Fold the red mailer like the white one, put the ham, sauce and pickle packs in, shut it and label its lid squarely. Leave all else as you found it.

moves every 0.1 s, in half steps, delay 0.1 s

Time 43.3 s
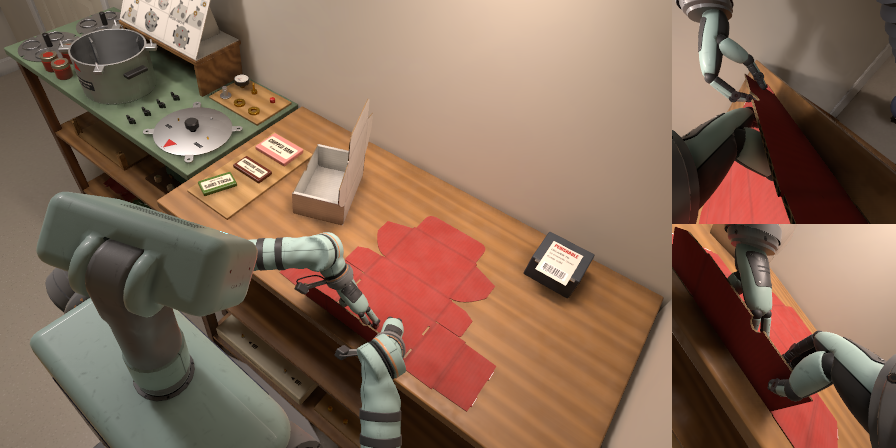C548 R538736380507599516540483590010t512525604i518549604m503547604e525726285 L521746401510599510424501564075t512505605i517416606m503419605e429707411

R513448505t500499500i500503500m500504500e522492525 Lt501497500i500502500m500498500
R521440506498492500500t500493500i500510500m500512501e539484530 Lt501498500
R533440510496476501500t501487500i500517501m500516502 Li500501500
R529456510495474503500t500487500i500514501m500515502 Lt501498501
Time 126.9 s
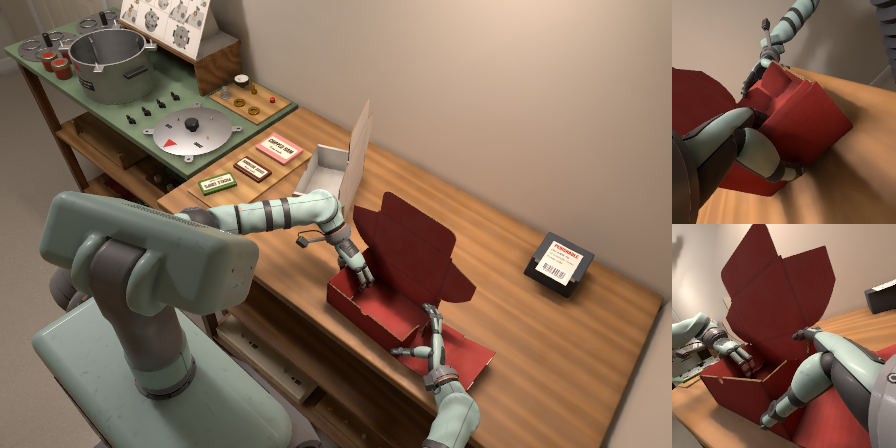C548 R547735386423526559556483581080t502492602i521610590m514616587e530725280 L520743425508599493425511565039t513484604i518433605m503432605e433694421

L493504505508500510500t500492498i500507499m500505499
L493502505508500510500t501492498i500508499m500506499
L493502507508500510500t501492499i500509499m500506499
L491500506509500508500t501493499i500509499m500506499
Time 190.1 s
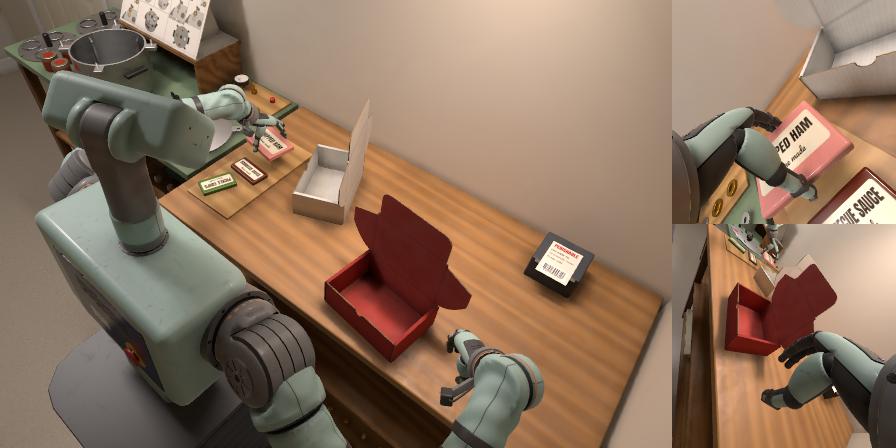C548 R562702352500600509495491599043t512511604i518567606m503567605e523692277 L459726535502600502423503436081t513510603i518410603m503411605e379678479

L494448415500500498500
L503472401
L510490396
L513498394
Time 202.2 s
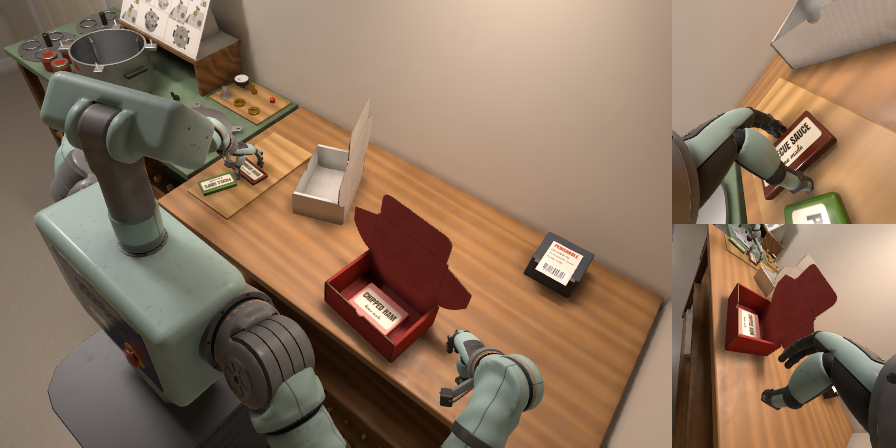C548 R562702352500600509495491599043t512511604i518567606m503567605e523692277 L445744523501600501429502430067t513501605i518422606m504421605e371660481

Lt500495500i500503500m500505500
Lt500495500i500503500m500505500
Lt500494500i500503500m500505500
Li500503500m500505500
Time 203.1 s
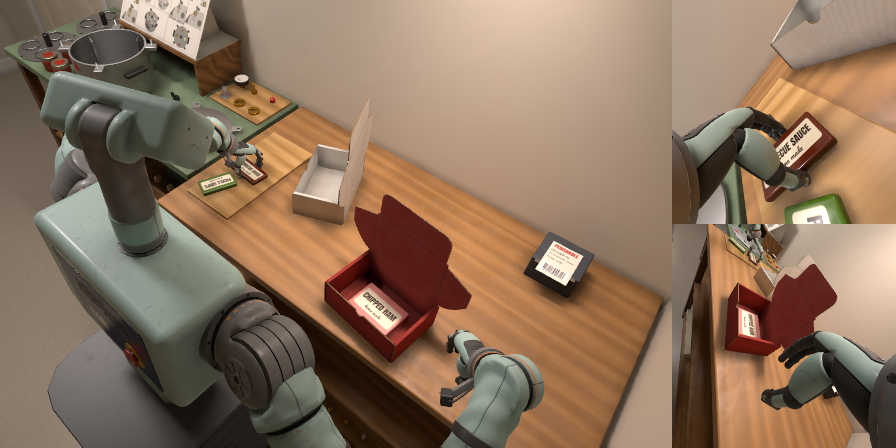C548 R562702352500600509495491599043t512511604i518567606m503567605e523693277 L445744523501600501429501430055t512495604i517428605m503428605e372660481

Lt501484500i500506500m500505500
Li500508500m500506499
Lt501484499i500509500m500507499
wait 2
L498484500
L498464500
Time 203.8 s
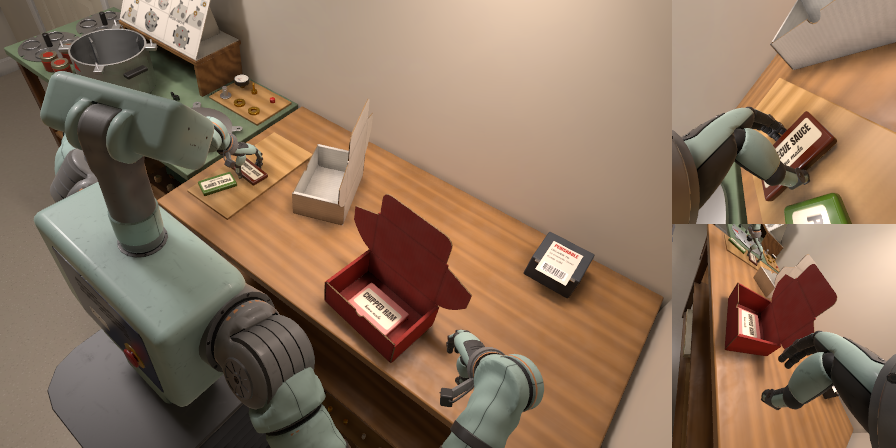C548 R562702352500600509495491599043t512511604i518567606m503567605e523693277 L445744523501600501429501430053t513494604i518429606m503429605e372660481

L498442498
L500424492
L507414473
L515414452
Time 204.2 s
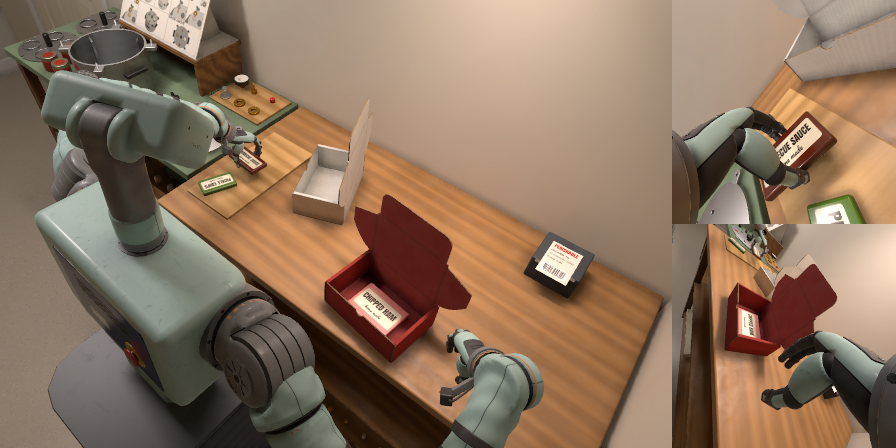C548 R562702352500600509495491600043t512511604i518567606m503567605e523692277 L445731522501600501429502430053t513494604i518429606m503429605e368653480

L524434431
L531456416500500500500
L535476407
L537490403e520504510
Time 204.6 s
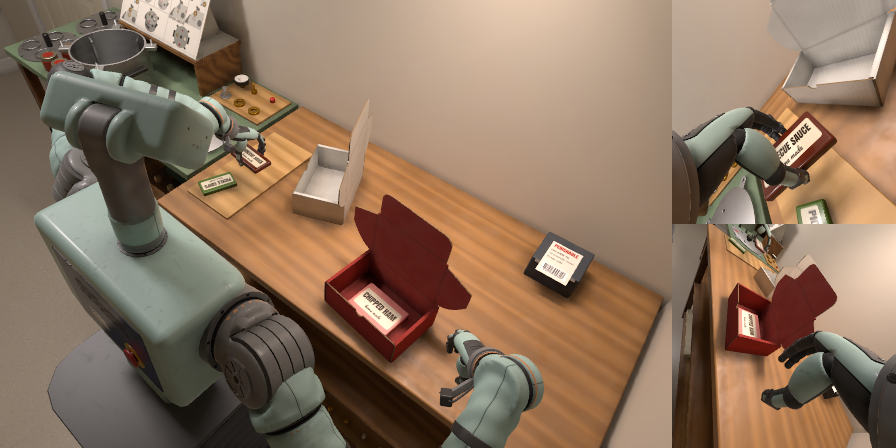C548 R562702352500600509495491599043t512511604i518567606m503567605e523692277 L451718506501600502429502430053t513494604i518429606m503429605e365647479

L539498404
L539498404
L539496404500502500500
L539498404
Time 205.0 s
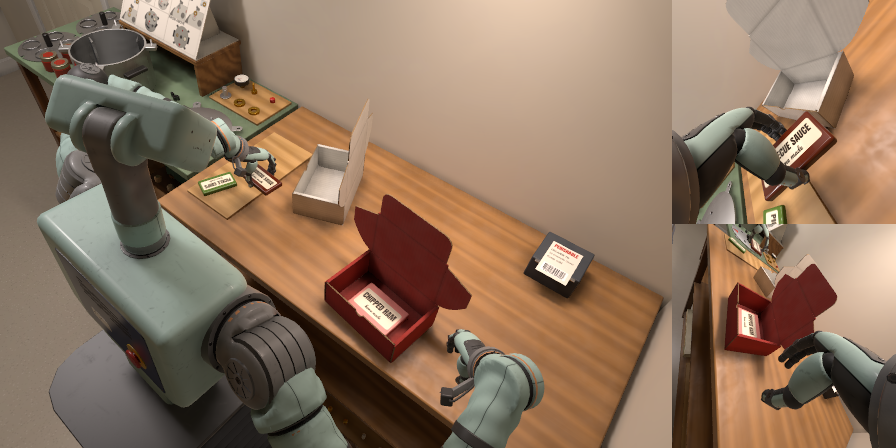C548 R562702352500600508495492600043t512511604i518567606m503567605e524693277 L461718482501600502428502430053t513494604i518429606m503429605e375651483

L541498404
L545500407
L548500410498502500500
L552498412
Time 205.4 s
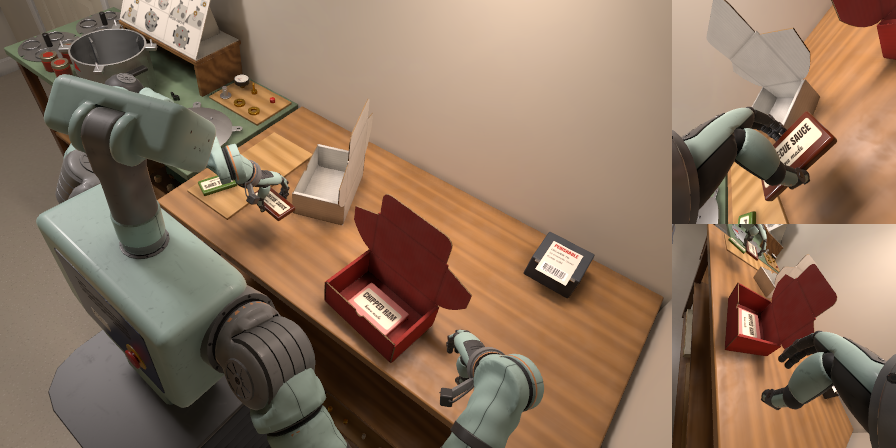C548 R562702352500600508495492600043t512511604i518567606m503567605e524693277 L472719462501600501428502431053t513494604i518429606m503429605e394659486

L556498413
L561498418e614518478
L568498426
L573498431
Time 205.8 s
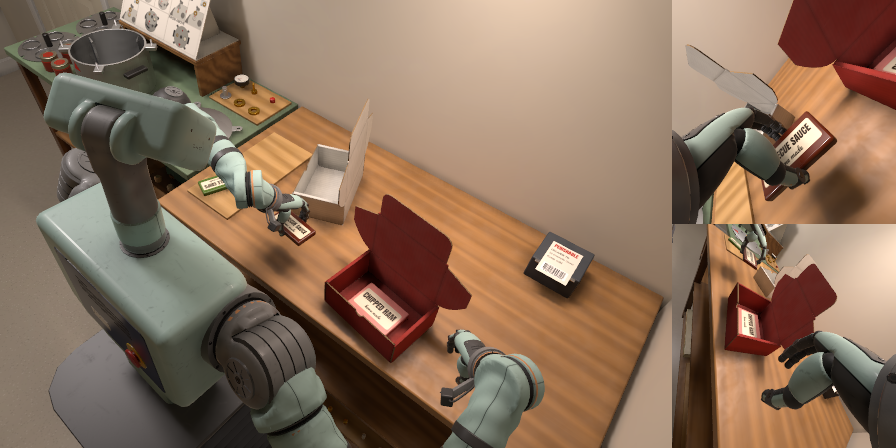C548 R562702352500600509495491599043t512511604i518567606m503567605e523692277 L487719444501600501428502431053t513494604i518429606m503429605e419663481

L578502436
L581500440
L579500440498502498500
L577500438
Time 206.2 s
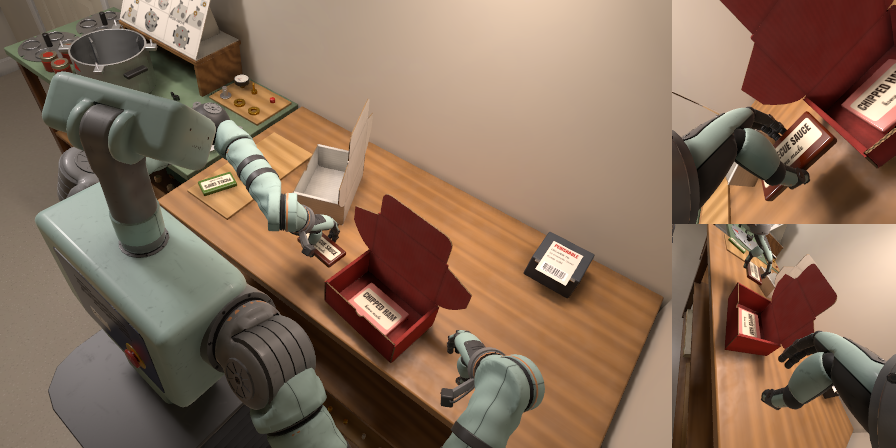C548 R562702352500600509495491599043t512511604i518567606m503567605e523692277 L505720429501600501428501431053t513494604i518429606m503429605e440667470

L578500436t499485499
L576500435
L573500437500502498500
L569502438
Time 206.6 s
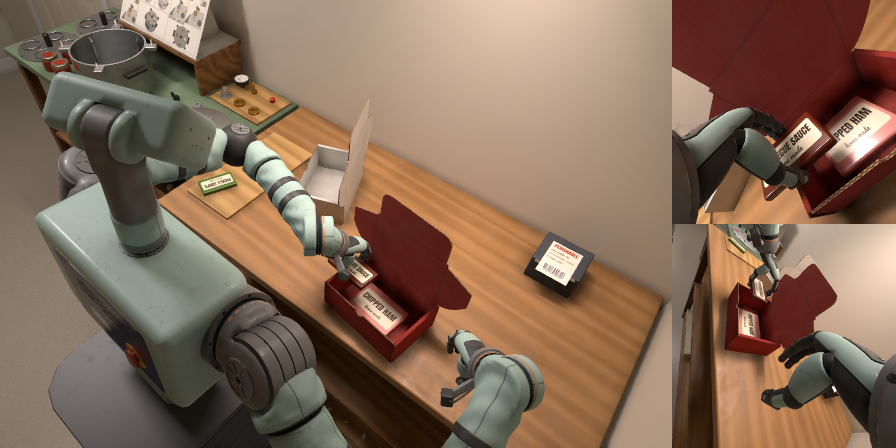C548 R562702352500600509495491599043t512511604i518567606m503567605e523692277 L521721417501600501427501431053t512494604i518429606m503429605e452668459

L559500448
L546498462e533488445
L524498480e520484469
hold
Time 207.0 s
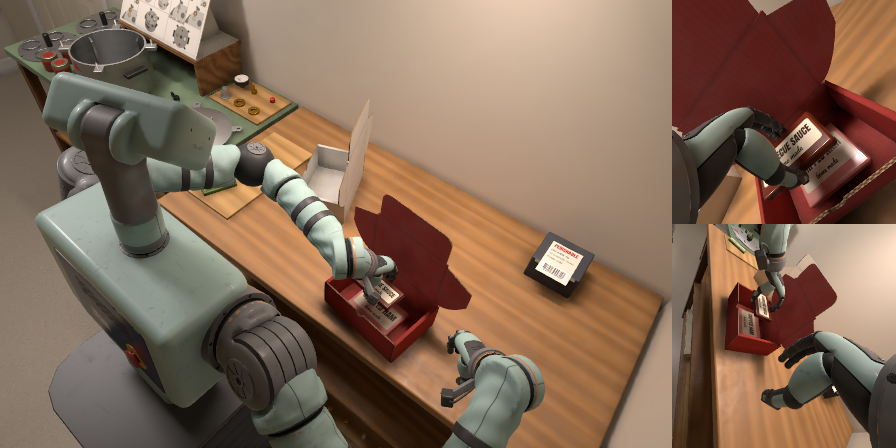C548 R562702352500600509495491599043t512511604i518567606m503567605e523692277 L533722406501600501427502432053t512494604i518429606m503429605e463667443

hold
Lt501485499
hold
hold
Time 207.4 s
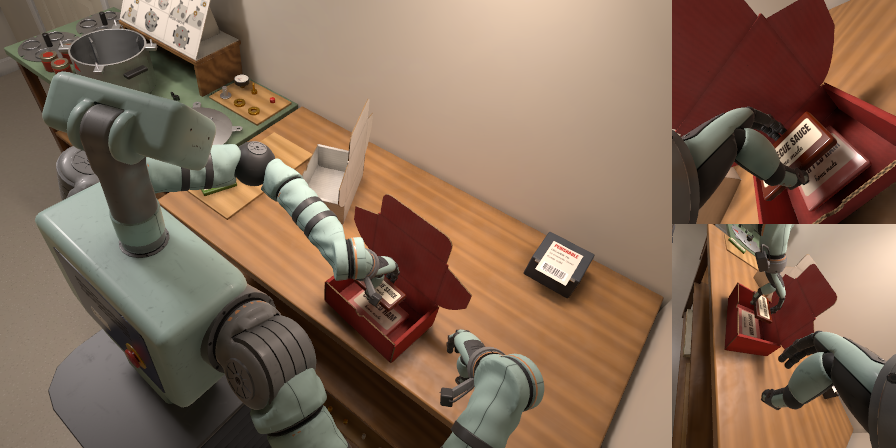C548 R562702352500600509495491599043t512511604i518567606m503567605e523692277 L533722406501600501427502432053t512494604i518429606m503429605e463667443

hold
hold
L496496501
hold
hold
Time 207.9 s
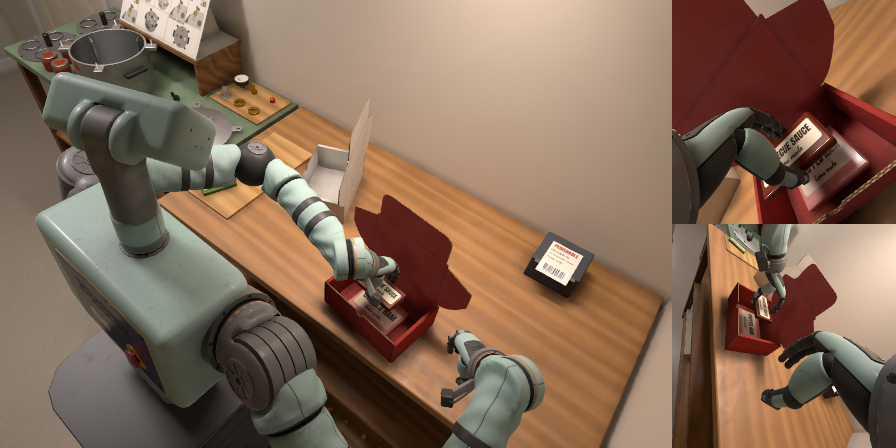C548 R562702352500600509495491599043t512511604i518567606m503567605e523692277 L533722406501600501427502432053t512494604i518429606m503429605e463667443

hold
L500524502e506494491
L501554504e507504485
L501566504
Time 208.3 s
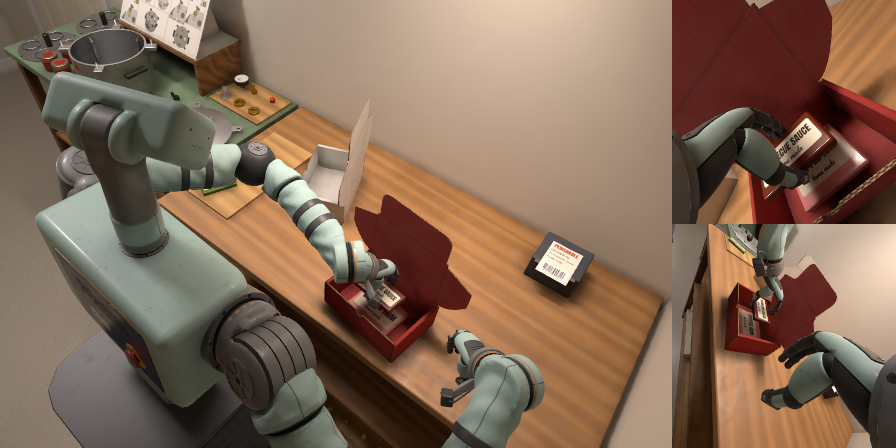C548 R562702352500600509495491599043t512511604i518567606m503567605e523692277 L534726406501600501427502432053t512494604i518429606m503429605e464666443

L498570502
L496558499e493546482
L496538501t502485499i499508499
L496518499
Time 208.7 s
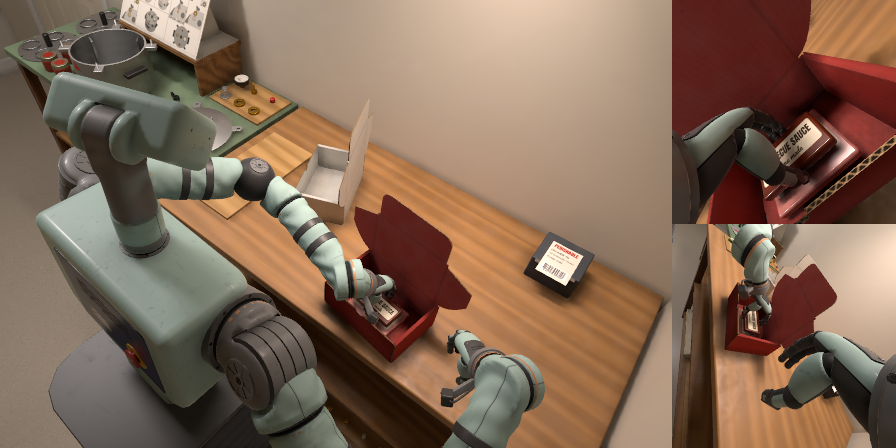C548 R562702352500600509495491599043t512511604i518567606m503567605e523692277 L534741407501600501427502432053t512494604i518429606m503429605e463674439

L498502500
hold
hold
hold
Le487536493
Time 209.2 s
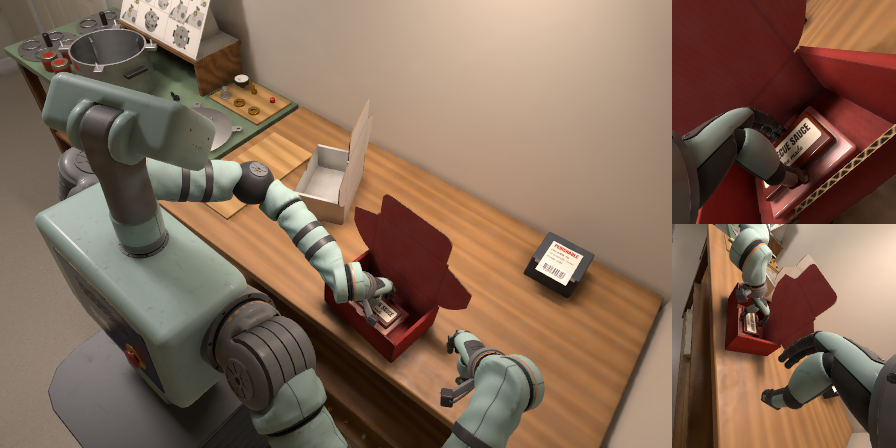C548 R562702352500600509495491599043t512511604i518567606m503567605e523692277 L534742407501600501427502432053t513494604i517429605m503429605e462676439

Le472572488
L496496499e467580479
Le467576469
Le467570459
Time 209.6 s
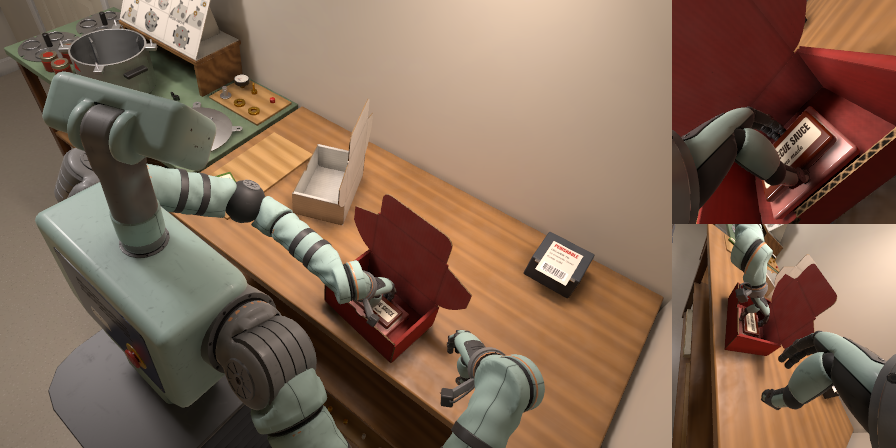C548 R562702352500600509495491599043t512511604i518567606m503567605e523692277 L534742407501600501427501432053t513494604i517429605m503429605e457688437

Le469564451
Lt499485499m501506499e474550454
L496498499
hold
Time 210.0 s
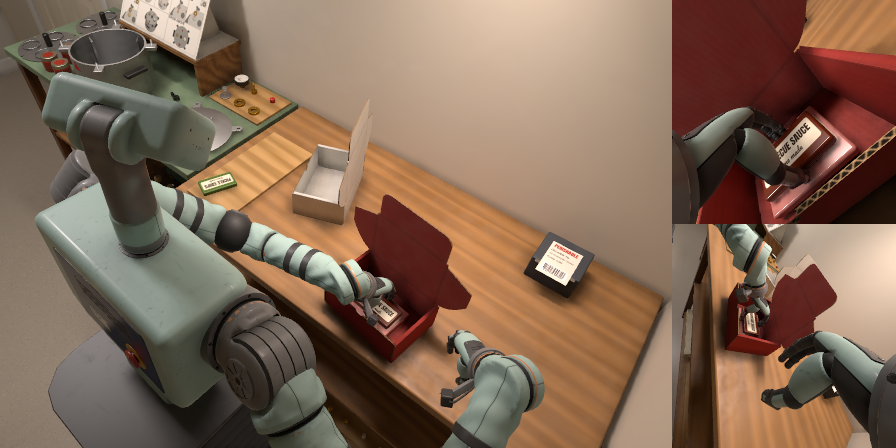C548 R562702352500600509495491599043t512511604i518567606m503567605e523692277 L534742407501600501427501432053t513494604i517429605m504429605e450703427

hold
Lt500490500i500506500m500504500
L498498500t500497500i500502500m500501500
Lt500501500i500499500m500499500
Lt500501500i500498500m500499500
Lt500502500i500498500m500498500
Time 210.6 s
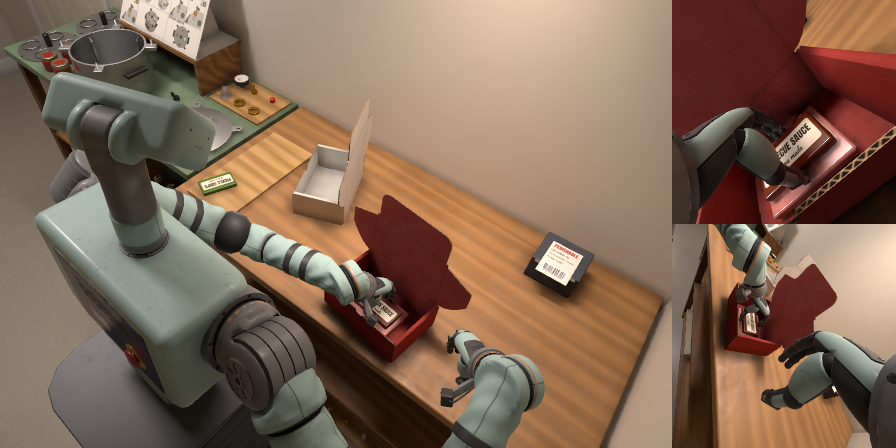C548 R562702352500600509495491599043t512511604i518567606m503567605e523692277 L534742407501600501427502432056t513496604i517427605m504427605e450703427

Lt500503500i500498500m500497500
Lt500506500i500494500m500493500
Lt500513499i500489500m500489500
Lt500516497i500488499m500487500
Lt500510498m500488499
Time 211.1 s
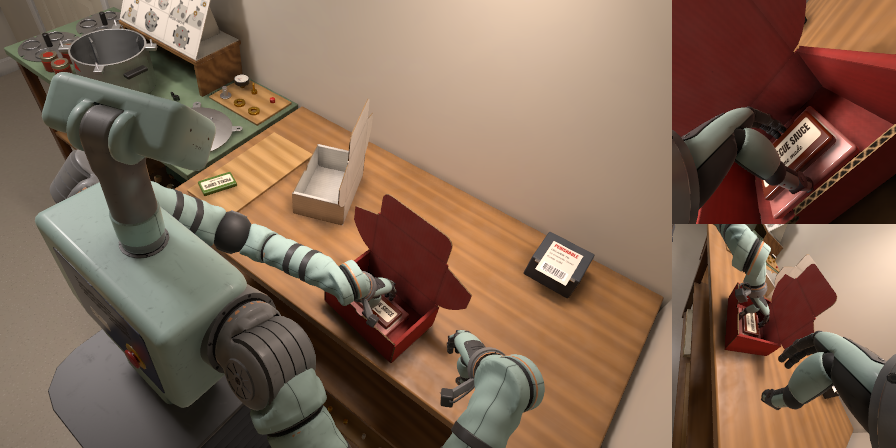C548 R562702352500600509495491599043t512511604i518567606m503567605e523692277 L534742407501600501427502432080t512508604i517416605m504416606e450703427

Lt500502499
Lt500499501m500498500
Lt500498501i501499500m500501500
hold
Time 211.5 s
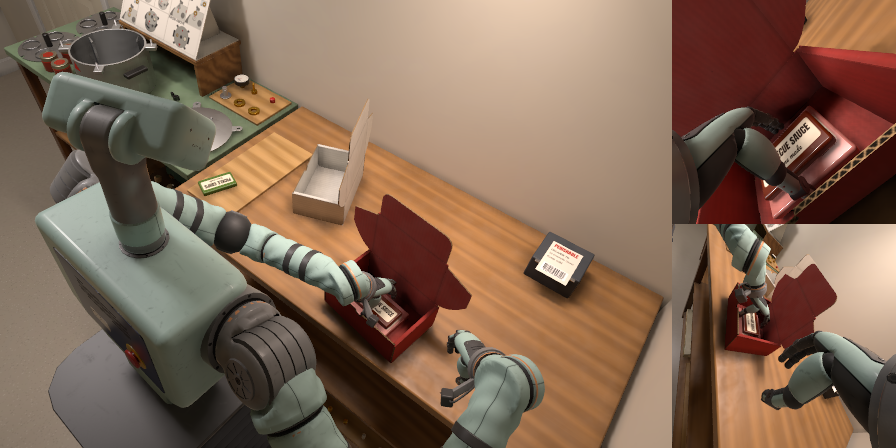C548 R562702352500600509495491599043t512511604i518567606m503567605e523692277 L534742407501600501427502432081t512511603i517412604m504409605e450703427

hold
Lm500501500
L498494500
L498480502e507492503
L498464502e512482513
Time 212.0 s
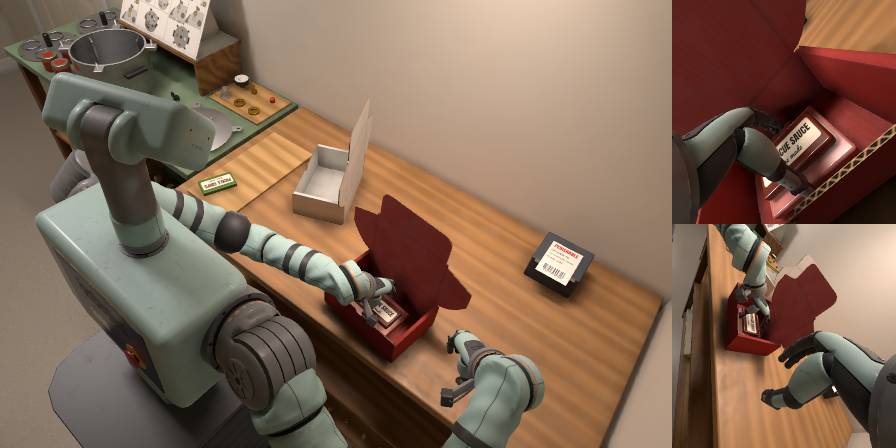C548 R562702352500600509495491599043t512511604i518567606m503567605e523692277 L534742407501600501427502432081t512510603i518412604m504411605e450703427

L496446499e518470522
L493430503500498500500e523460529
L481422515500494500500e517458540
L464426528500490500500e506462552
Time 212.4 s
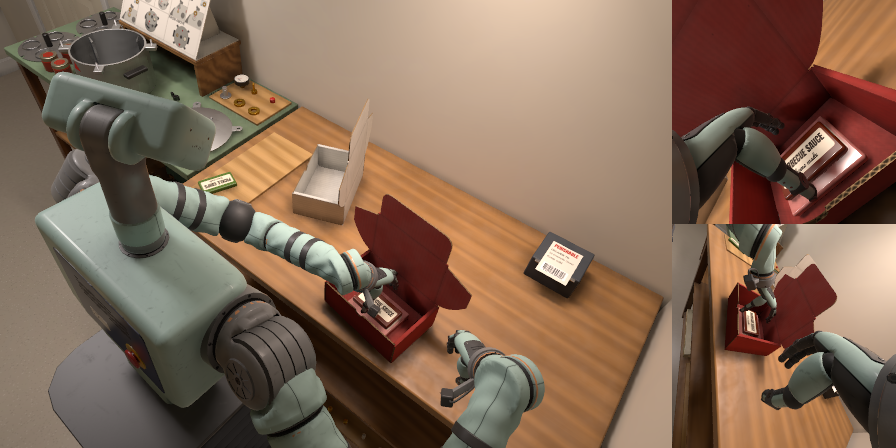C548 R562702352500600509495491599043t512511604i518567606m503567605e523692277 L534731407502600501427502431081t512510604i518412604m504411605e453697432

L441452543500486500500e479498547
L423480558500480502500e452536535
L416492565500476502500
L414494565502476502500
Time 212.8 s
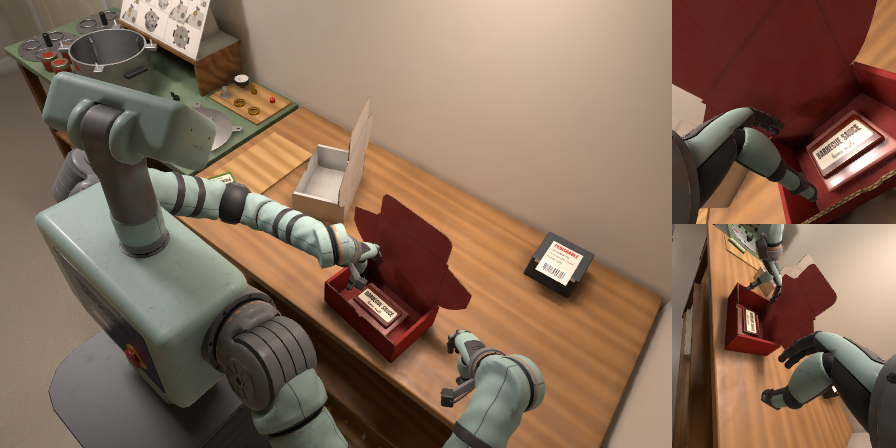C548 R562702352500600509495491599043t512511604i518567606m503567605e523692277 L520720418502600501437502423081t512510604i518412604m504411605e444699444

L412494562502476502500
L416494557502476500500e428590433
L413496558502472500500e427596384
L407500559502470502500e437572386
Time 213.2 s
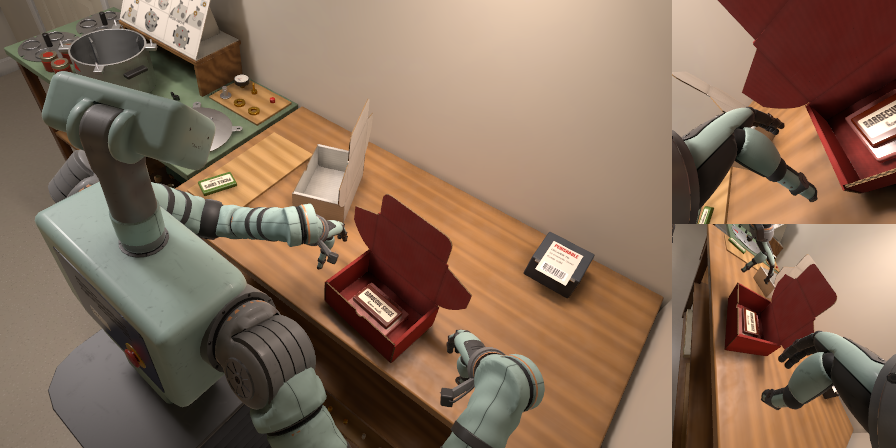C548 R562702352500600509495491599043t512511604i518567606m503567605e523692277 L502719431503600501451502413081t512510604i518412604m504411605e429717431

L405502557501470504500e447546416
L407502559502470502500e454530444
L410502564502470502500
L414502567502470502500
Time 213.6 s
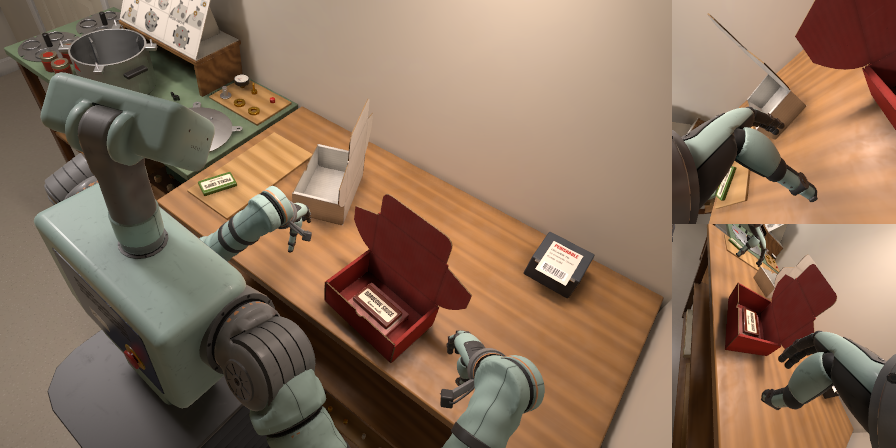C548 R562702351500600509495491599043t512511604i518567606m503567605e523692277 L484719443502600501469502405081t512510604i518412604m504411605e420724420

L419504570502470502500
L422506574502470502500
L426506577502472502500
L428508578500472502500
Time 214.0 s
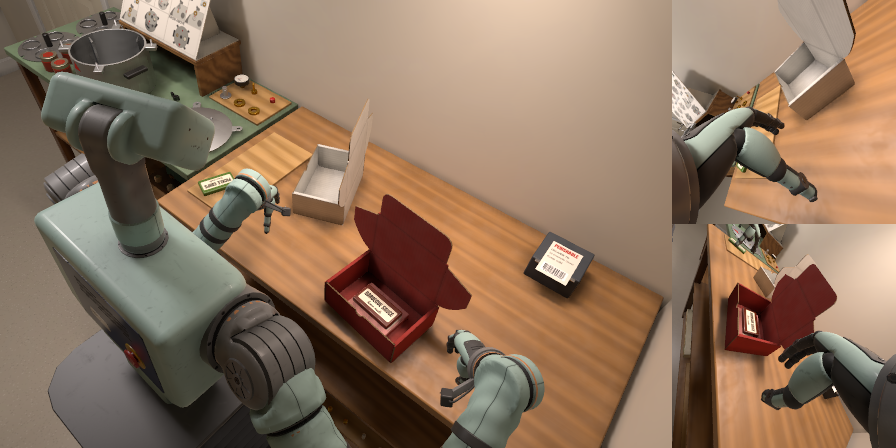C548 R562702352500600509495491599043t512511604i518567606m503567605e523692277 L466720458501600501491502400081t512510604i518412604m504411605e412727419

L429510580500472502500
L431510582502474502500
L433508583502474502500e463496544
L433508583502472500500
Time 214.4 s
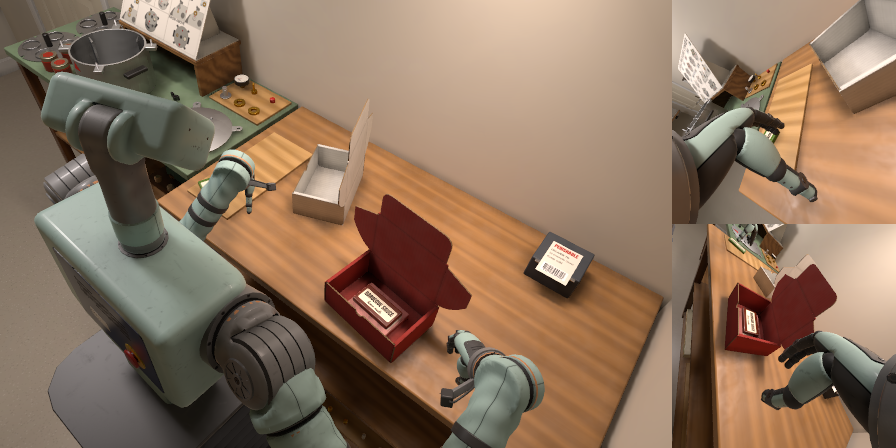C548 R562702352500600509495491599043t512511604i518567606m503567605e523693277 L450722478500600501514501401081t512510604i518412604m504411605e403727427

L433510583502472500500
L433512581500474500500e459488543
L432518576500476500500e451486541
L432522568502476500500e448486535
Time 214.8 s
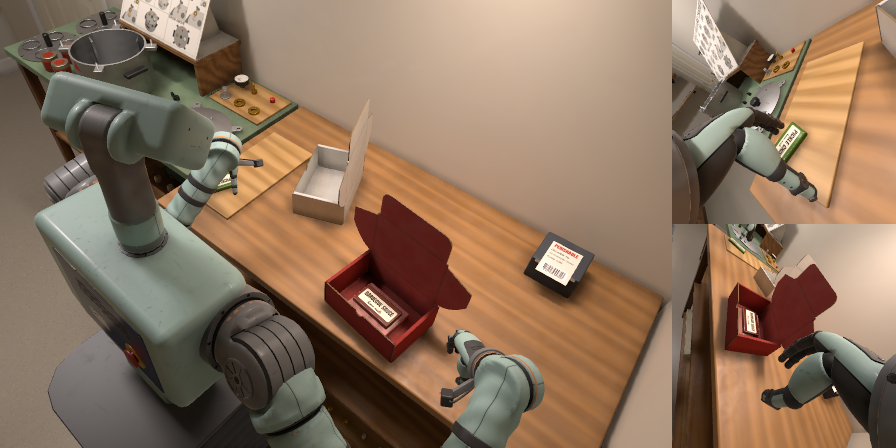C548 R562702352500600509495491599043t512511604i518567606m503567605e523693277 L437724494500600501531501405081t512510604i518412604m504411605e397725434

L441522554502480500500e454488528
L455518540502486500500e466490520
L473508521500492500500e482494509
Le493496503
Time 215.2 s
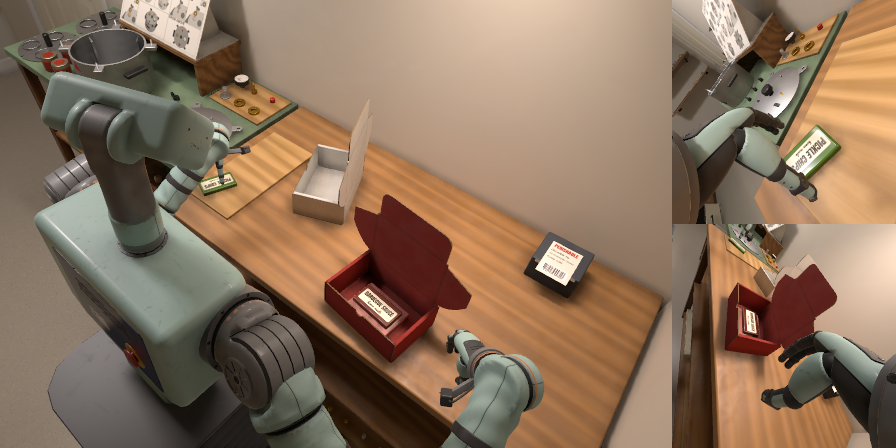C548 R562702352500600509495491599043t512511604i518567606m503567605e523693277 L425729507500600501545502411081t512510604i518412604m504411605e388722441

hold
hold
hold
L498500500i500499500m500501501
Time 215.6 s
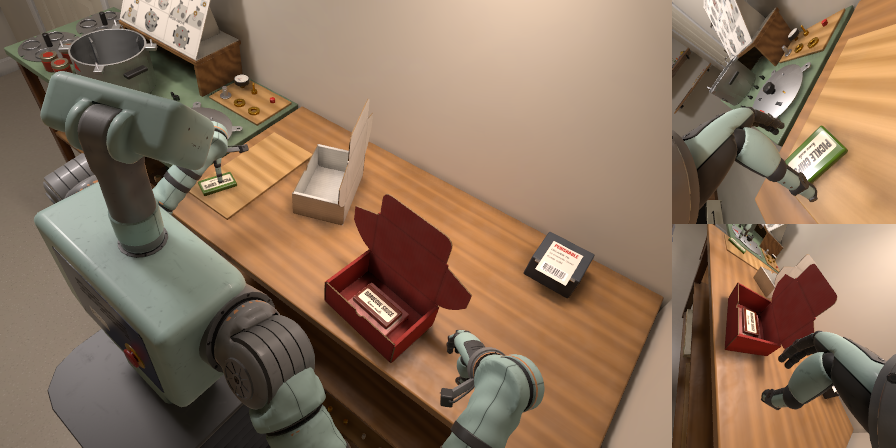C548 R562702352500600509495491599043t512511604i518567606m503567605e523693277 L424729507500600501546501411081t512510604i518412604m504411605e387722441

L499510506t500496501i500502501m500506500
L498520510i500503501m500505500
L498532510i500504501m500505500
L498542508t500494500i500505500m500505500
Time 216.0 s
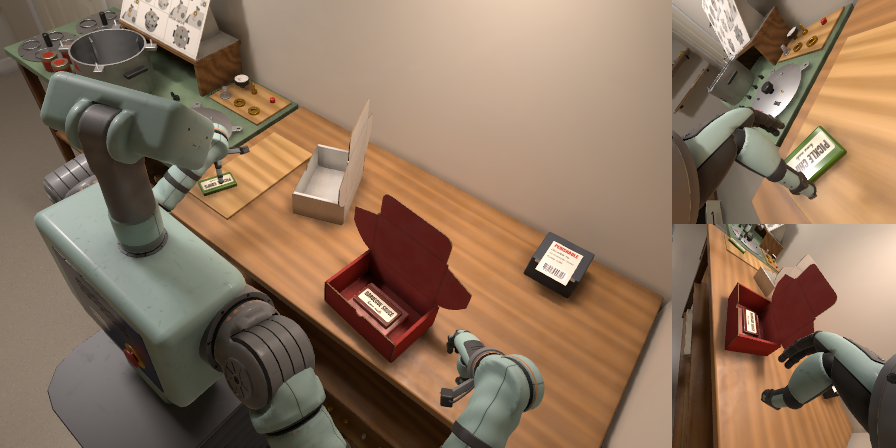C548 R562702352500600509495491599043t512511604i518567606m503567605e523693277 L424732508499600501546501411080t513507604i518413605m504416605e385721442

L497542504i500505500m500505500
L498538502t500496500i500505500m500505500
L498528500t500496500i500505500m500505500e481496502
L498518500t500495500i500505500m500505500
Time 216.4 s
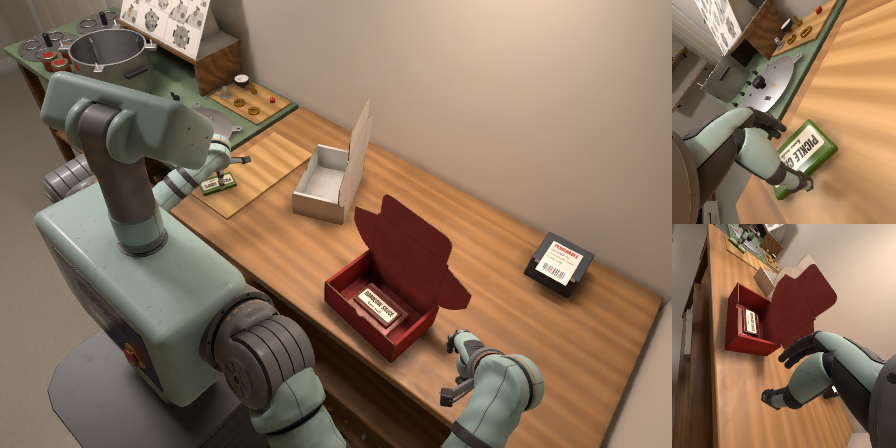C548 R562702352500600509495491599043t512511604i518567606m503567605e523693277 L424742510499600501546501411068t513501605i518419605m504421605e380720442

Li500505500m500505500
Lt500496500i500505500m500505500
Lt500495500i500505500m500505500
Lt500495500i500505500m500505500
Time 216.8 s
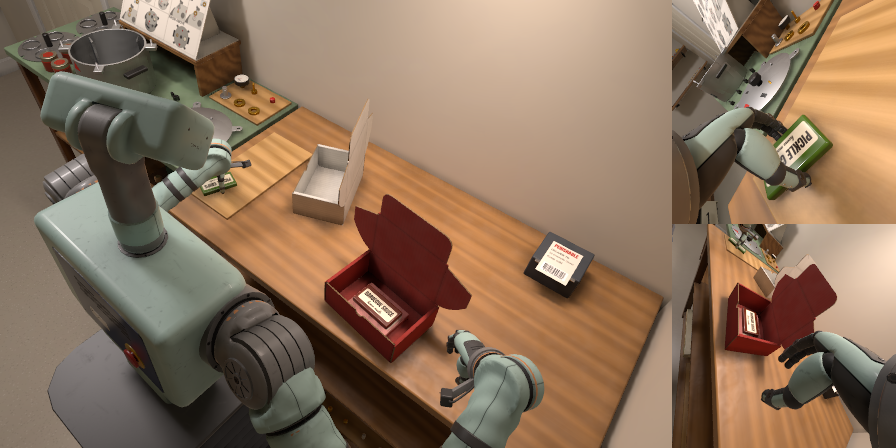C548 R562702352500600509495491599043t512511604i518567606m503567605e523693277 L424744510500600501546501411058t513497604i518426605m504427605e379720442

Lt500501500i500505500m499500500
Lt500496500i500502500m500501500
Lt500490500i500504500m500502500
Lt501484500i500506500m500504500
Lt501484499i499508499m500505499
Li499509499m500506499
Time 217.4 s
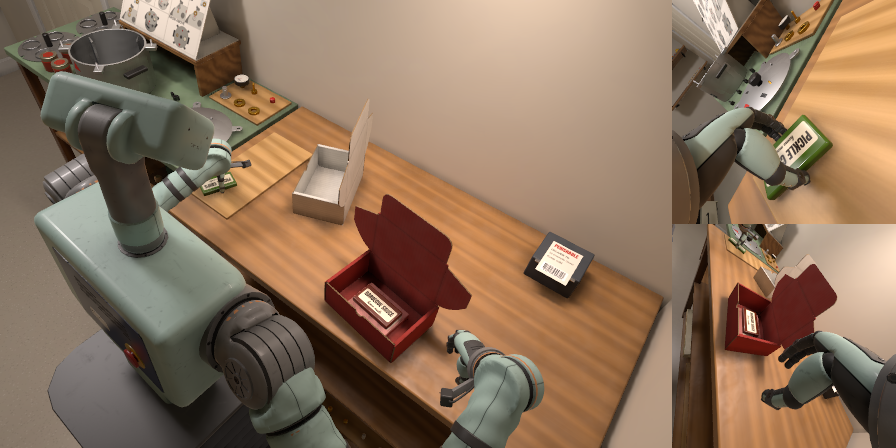C548 R562702352500600509495491599043t512511604i518567606m503567605e523693277 L424744510500600501546501411053t513495605i518429605m503429605e379720442

hold
Lm500506499
L498496500
L498482500
L500462498
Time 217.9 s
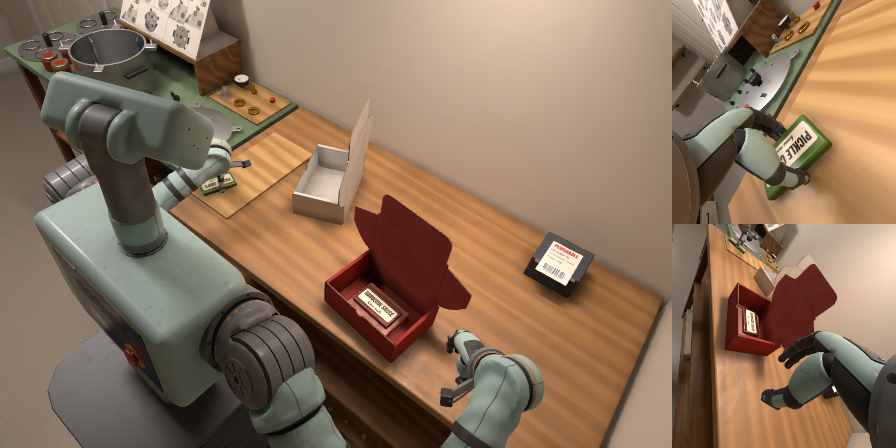C548 R562702352500600509495491599043t512511604i518567606m503567605e523693277 L424743510500600501546501411053t513495604i517429605m503429605e379720442

L503440496
L508424489502504500500e540504502
L531430465502512500500e549510491
L556446444500520502500e561514479
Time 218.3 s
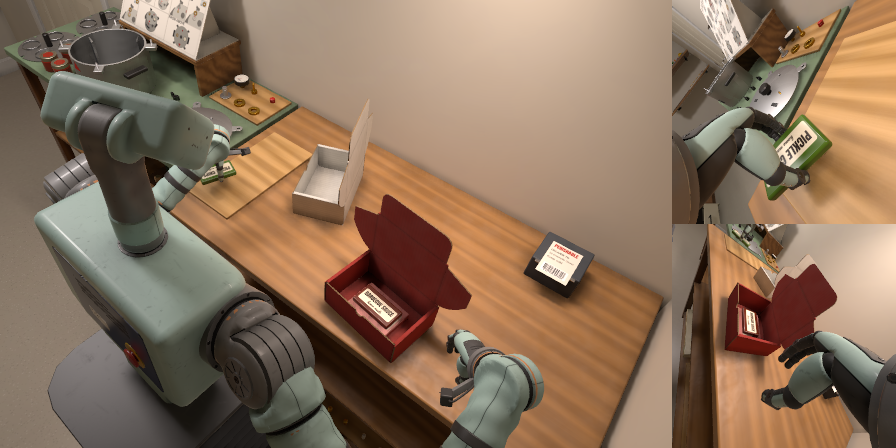C548 R562702352500600509495491599043t512511604i518567606m503567605e523692277 L426731508500600502544502410053t513495604i517429605m503429605e385721442

L565462427500524502500e559516467
L567474419500526500500e551516459
L566482415500526500500e545516456
L564486413498526500500t499485499e542512453
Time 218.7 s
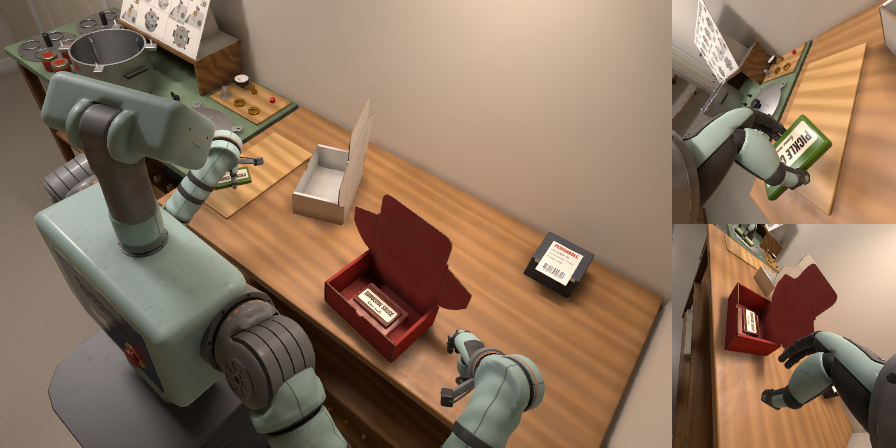C548 R562702352500600509495491599043t512511604i518567606m503567605e523693277 L443723489500600503524503403053t513495604i517429605m503429605e399725433

L562488412498526500500e538510452
L562490412498528500500e536508454
L564490415498528500500e537506458
L568490415498528500500e538500463
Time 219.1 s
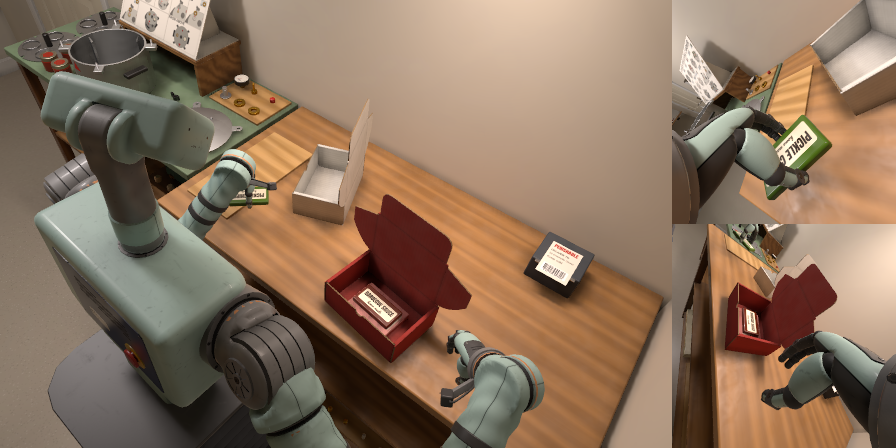C548 R562702352500600509495491599043t512511604i518567606m503567605e523693277 L457721470500600502503502400053t512495604i517429605m503429605e407727423

L569490418498528500500e534498472
L571492420498528500500e534494482
L574494423498528500500e535492488
L578494426500528498500e538490495
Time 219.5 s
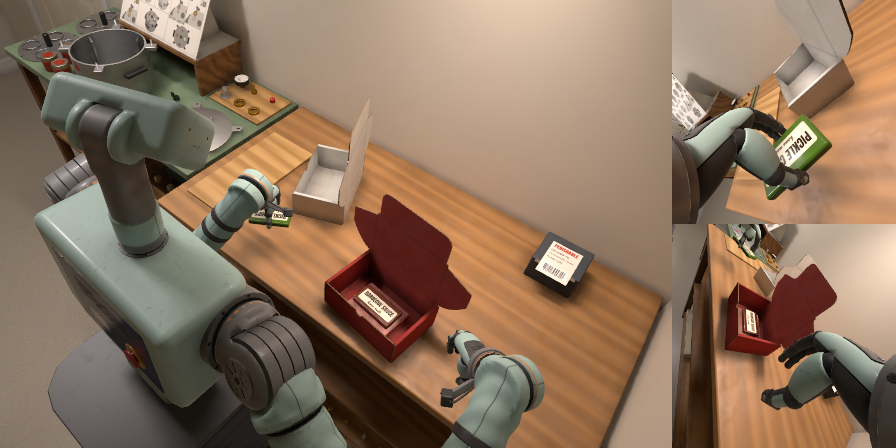C548 R562702352500600509495491599043t512511604i518567606m503567605e523692277 L471719454500600502485502401053t512495604i517429605m503429605e413726420

L581496428498530498500e541486510
L584498433498530500500e545480529
L588500438498530500500e548470546
L590502438498530500500e553458563
